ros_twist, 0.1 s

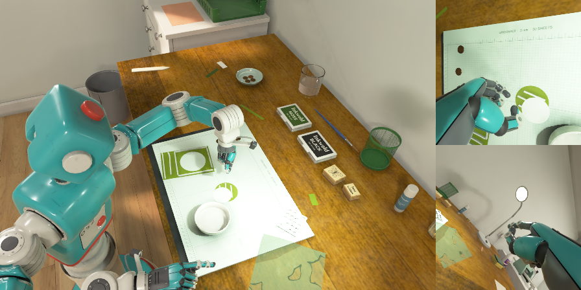R 419 -51 141, 65 41 -64, 54 35 77, 0, tips 21 52 62, 19 73 80, 3 26 42, -7 25 39, -14 25 36. L 342 262 51, 14 -65 -75, 14 -74 66, 8, tips 11 -18 72, 11 -44 73, 4 -29 49, -6 -27 43, -14 -26 39. Camera 551 -256 748, -29 62 -73, 91 42 0

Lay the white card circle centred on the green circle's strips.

right_twist: {linear: {x: 0.000, y: 0.000, z: 0.000}, angular: {x: 0.00, y: 0.00, z: 0.00}}
right_gripper: {position: 0.000}
right_thumb: {thumb_x: 0.000, thumb_y: 0.000, thumb_z: 0.000}
right_index: {index_x: 0.000, index_y: 0.000, index_z: 0.000}
right_middle: {middle_x: 0.000, middle_y: 0.000, middle_z: 0.000}
right_ring: {ring_x: 0.000, ring_y: 0.000, ring_z: 0.000}
right_little: {little_x: 0.000, little_y: 0.000, little_z: 0.000}
left_twist: {linear: {x: 0.002, y: 0.008, z: 0.074}, angular: {x: 0.60, y: -0.01, z: -0.32}}
left_gripper: {position: 0.008}
left_thumb: {thumb_x: 0.000, thumb_y: 0.000, thumb_z: 0.000}
left_index: {index_x: 0.000, index_y: 0.000, index_z: 0.000}
left_middle: {middle_x: 0.000, middle_y: 0.000, middle_z: 0.000}
left_ring: {ring_x: 0.000, ring_y: 0.000, ring_z: 0.000}
left_little: {little_x: 0.000, little_y: 0.000, little_z: 0.000}
